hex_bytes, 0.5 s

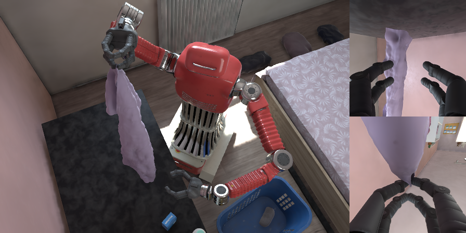R -158 696 546, -9 -26 -96, 100 0 -10, 0, tips 18 -1 147, 18 13 147, -18 5 148, -18 -5 148. L 5 1425 409, -93 21 29, -30 0 -95, 56, tips 18 36 147, 18 -35 147, -18 -36 146, -18 35 147. Camera 2355, 1 88 47, 100 -2 0

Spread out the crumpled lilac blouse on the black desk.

800800800800800800FFF8008008008008008008008008008008008008008008008008008008EF800800800800800800800800800800800800
